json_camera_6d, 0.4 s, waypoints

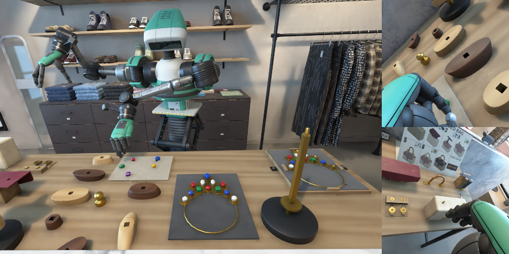R -610 -199 831, 3 92 38, -61 32 -72, 96, tips 15 -12 123, 21 106 124, 4 106 125, -13 107 122, -28 104 102. L -280 106 754, 3 93 38, 13 -38 92, 3, tips 15 -34 124, 15 -60 126, 6 -45 65, -10 -41 58, -21 -41 53. Base. Camera 421, -3 -92 -38
{"right": {"position": [-0.610, -0.199, 0.831], "rotation": [0.790, 0.210, -0.576, -0.612, 0.321, -0.723], "gripper": 0.096, "thumb": [0.015, -0.012, 0.123], "index": [0.021, 0.106, 0.124], "middle": [0.004, 0.106, 0.125], "ring": [-0.013, 0.107, 0.122], "little": [-0.028, 0.104, 0.102]}, "left": {"position": [-0.280, 0.106, 0.754], "rotation": [-0.991, -0.019, 0.132, 0.129, -0.379, 0.916], "gripper": 0.003, "thumb": [0.015, -0.034, 0.124], "index": [0.015, -0.060, 0.126], "middle": [0.006, -0.045, 0.065], "ring": [-0.010, -0.041, 0.058], "little": [-0.021, -0.041, 0.053]}, "base": [0.000, 0.000, 0.000]}

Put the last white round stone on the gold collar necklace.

{"right": {"position": [-0.610, -0.200, 0.831], "rotation": [0.790, 0.210, -0.576, -0.612, 0.321, -0.723], "gripper": 0.096, "thumb": [0.015, -0.012, 0.123], "index": [0.021, 0.106, 0.124], "middle": [0.004, 0.106, 0.125], "ring": [-0.013, 0.107, 0.122], "little": [-0.028, 0.104, 0.102]}, "left": {"position": [-0.221, 0.089, 0.736], "rotation": [-0.991, -0.022, 0.131, 0.129, -0.392, 0.911], "gripper": 0.000, "thumb": [0.016, -0.041, 0.122], "index": [0.017, -0.052, 0.124], "middle": [0.006, -0.044, 0.065], "ring": [-0.010, -0.041, 0.058], "little": [-0.021, -0.040, 0.053]}, "base": [0.000, 0.000, 0.001]}
